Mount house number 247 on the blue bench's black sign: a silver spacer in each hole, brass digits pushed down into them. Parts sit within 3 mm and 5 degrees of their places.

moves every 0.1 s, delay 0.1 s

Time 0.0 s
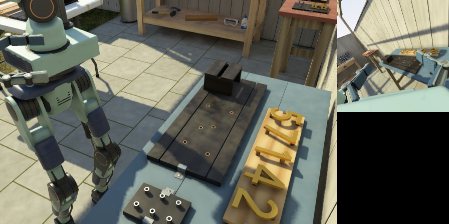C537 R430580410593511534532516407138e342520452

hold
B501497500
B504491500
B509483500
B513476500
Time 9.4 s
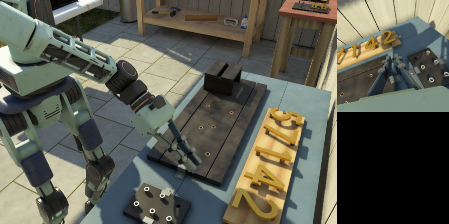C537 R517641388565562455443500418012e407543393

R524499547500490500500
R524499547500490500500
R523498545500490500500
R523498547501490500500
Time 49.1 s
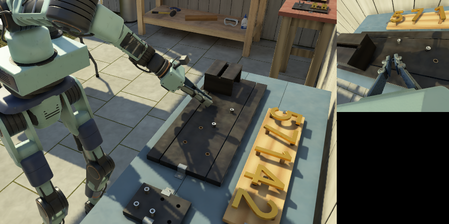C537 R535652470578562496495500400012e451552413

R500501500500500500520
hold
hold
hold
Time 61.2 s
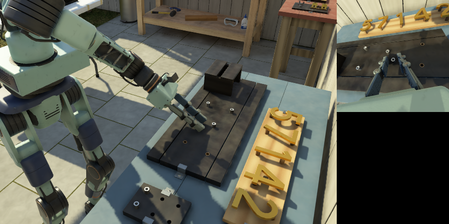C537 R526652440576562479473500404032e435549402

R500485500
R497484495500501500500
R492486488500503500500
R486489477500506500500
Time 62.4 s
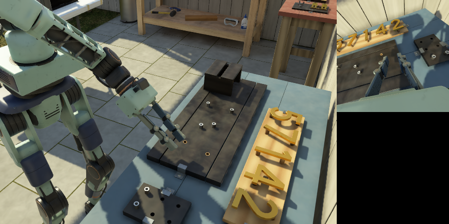C537 R504641404566563458446500416032e409534398

R473504455500512501500e478498497
R475506460500511501500e483500497
R479508467500508501500e486503497
R485507474500506500500
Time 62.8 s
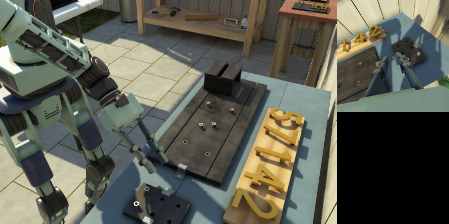C537 R491643385557564448433500426032e399533397

R490507483500505500500
R494506491
R498505496
R499503499
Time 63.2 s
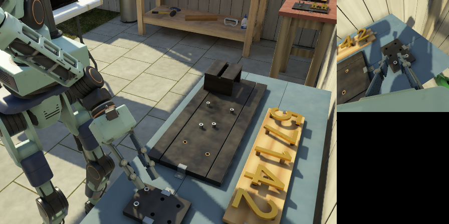C537 R486646377553564444428500431032e395535396

R500502500
hold
hold
hold
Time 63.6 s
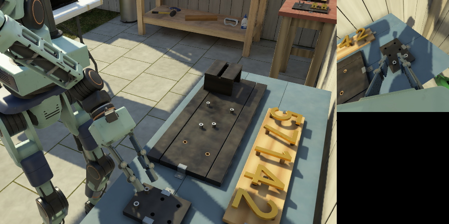C537 R486647376553564444428500431032e395536395

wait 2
R500503500
R500507500
R500509500
R500510500
R500509500
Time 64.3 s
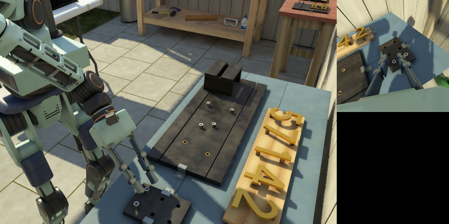C537 R486650376553564444428500431032e396539394

R500506499
R500503500
R500501500
hold
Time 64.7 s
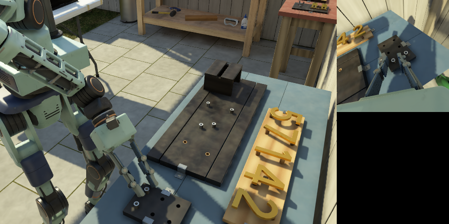C537 R486653376553564444428500431032e396542393

R500500500500500500468
hold
hold
hold
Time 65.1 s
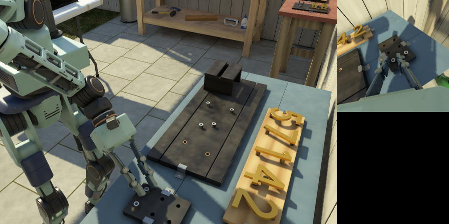C537 R486653376553564444428500431021e396542393

hold
hold
hold
hold
R500496500
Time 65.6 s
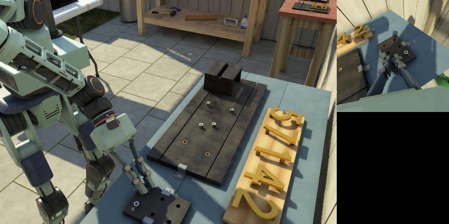C537 R486653376553564444428500431012e396542393

R500492500
R499488500
R500485500
R504484503
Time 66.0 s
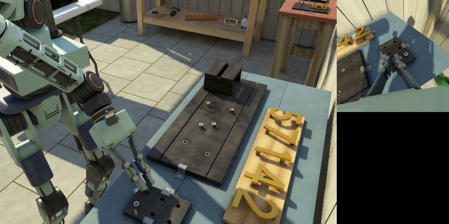C537 R486649376553564444428500431012e395539394

R509485508500498500500
R519487515500495500500
R527489520500493500500
R533492525500492500500
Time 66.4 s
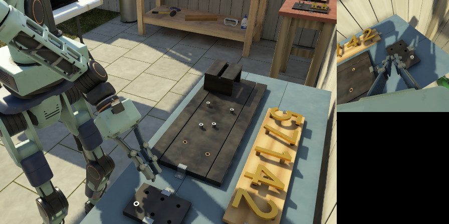C537 R492642381556564447431500428012e397533397

R537494528500491500500
R537496528500491500500
R537497528500491500500
R536499529500490500500
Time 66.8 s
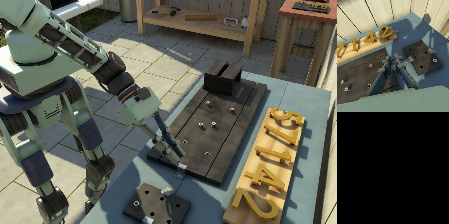C537 R508640393562564454441500419012e408532399

R535501527500491500500
R531503524500492499500
R526505521501493499500
R519506515500495500500
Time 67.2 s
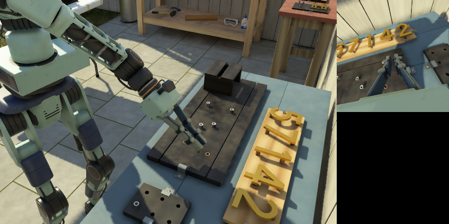C537 R523641404567564463452500412012e419534401

R513506510500496500500
R507506505
R503504502
R501503501
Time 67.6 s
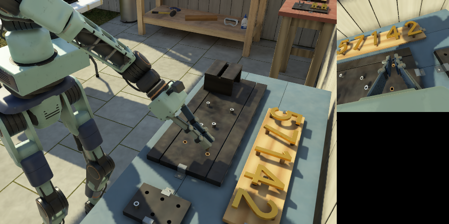C537 R528644408569564466456500410012e424538401

hold
hold
hold
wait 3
R501504503
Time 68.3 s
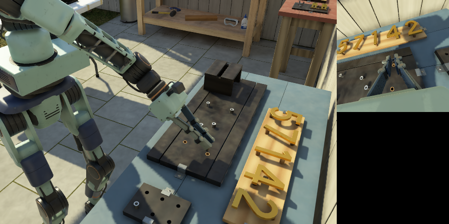C537 R528644408569564466456500410012e424539401

R503508506
R502510505
R500510502
R500507500
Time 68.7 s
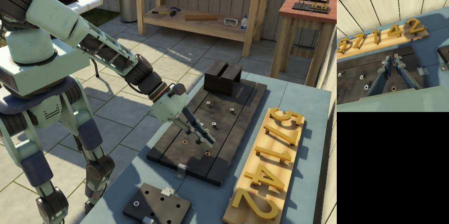C537 R529647410569564466456500410012e426541400

R500505500
R500504501
R500504500
R500505500
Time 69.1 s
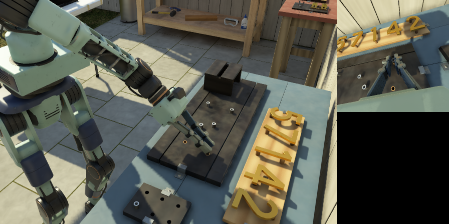C537 R529650410569564466456500410012e427544400

R500506500
R500505500
R500504500
hold
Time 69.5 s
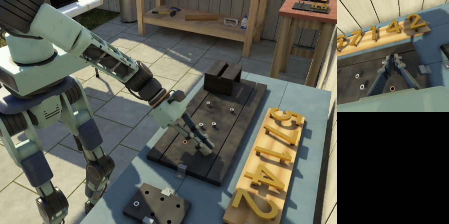C537 R529652410569564466456500410012e427546399

hold
R500502500500500500520
hold
hold
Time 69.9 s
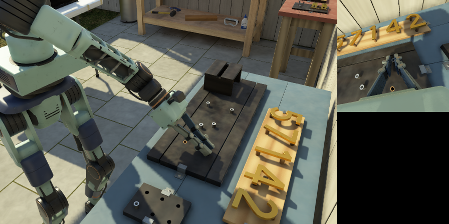C537 R529652410569563466456500410013e427547399

hold
R500499500
hold
hold
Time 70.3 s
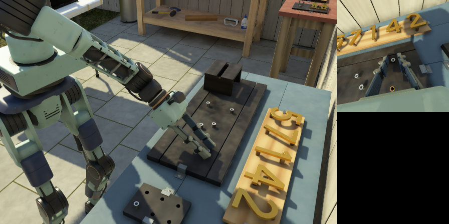C537 R529652410569563466456500410032e427547399

hold
R500496500
R500491500
R500486500
R499485500
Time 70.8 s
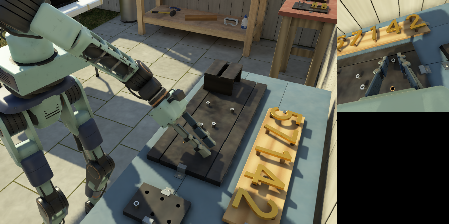C537 R529651410569563466456500410032e427545399

R496485497500501500500
R491487492500502500500
R483489483500505500500
R475491476500507500500
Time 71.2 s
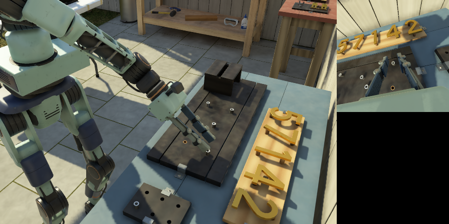C537 R527644408569563465455500411032e424539400

R469494470500508500500
R466497467500509500500
R464500466500510500500
R464501467500510500500
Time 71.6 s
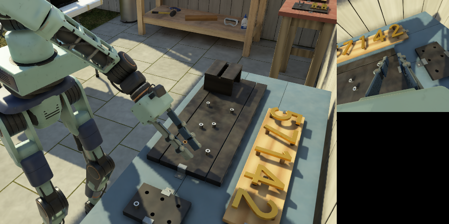C537 R514641396564563457444500417032e413534399

R464501466499510500500
R465501466499509500500
R465503467500509500500
R467505469500509500500
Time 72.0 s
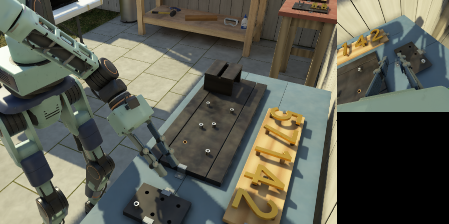C537 R498642381558563448433500426032e401533397

R470506472500509500500
R475507476500507500500
R481508483500505500500
R487507488499504500500
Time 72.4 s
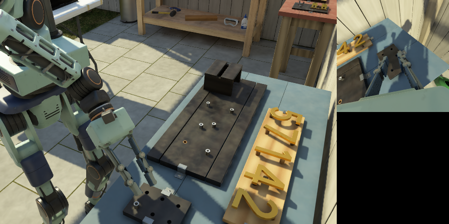C537 R484644369551563441424500435032e392534396

R493506493e500503498
R498505497
R500503499
R500502500
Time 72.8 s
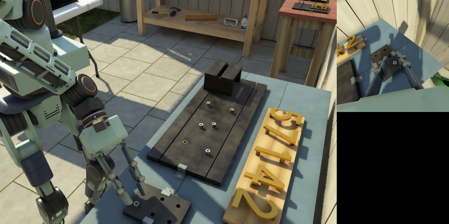C537 R481647366549562439422500437032e391536395

hold
hold
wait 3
R499503500
R499507499
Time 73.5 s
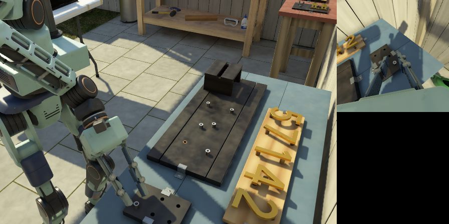C537 R481647366549563439422500437032e391536395

R499509499
R500510500
R500509501
R500507500
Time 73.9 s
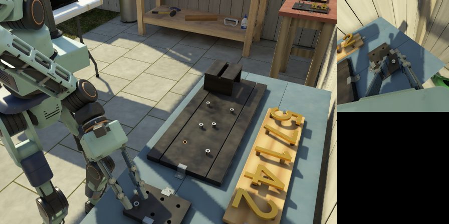C537 R480651365549562439422500437032e391540393

hold
R500501500
R500500500500500500468
hold
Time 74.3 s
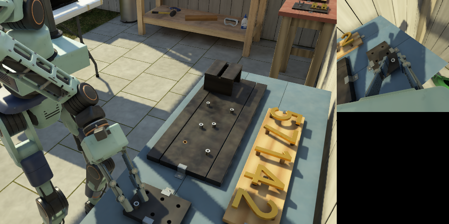C537 R480653365549563439422500437032e391542393

hold
hold
hold
hold
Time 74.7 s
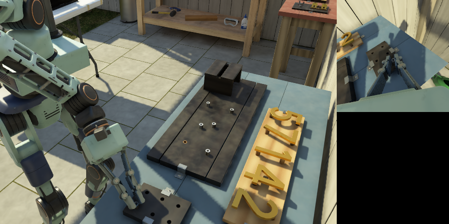C537 R480653365549563439422500437012e391542393

hold
hold
R500496500
R500492500
R500488500
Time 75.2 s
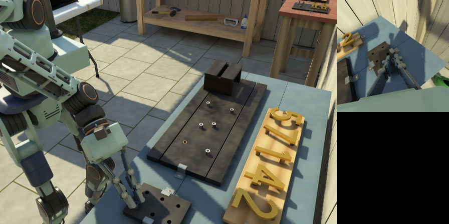C537 R480651365549562439422500437012e391541393

R500485501
R502484505500499500500
R506485511500498500500
R512488520500495500500
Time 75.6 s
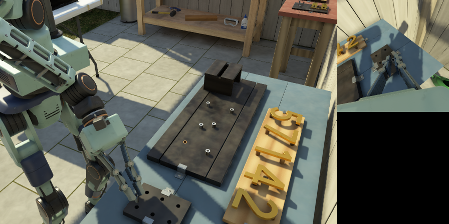C537 R481645367549563440423500437012e391535396

R517489530500492500500
R520492537500491500500
R522495541500490500500
R524497542500490500500
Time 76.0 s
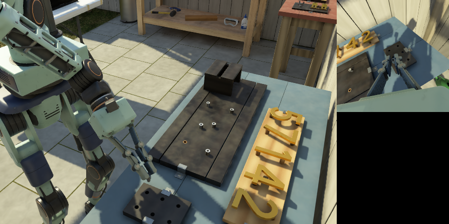C537 R489641381556563446431500428012e394531398

R524498541500490500500
R523498541500489500500
R523498542500489500500
R522500541501490500500
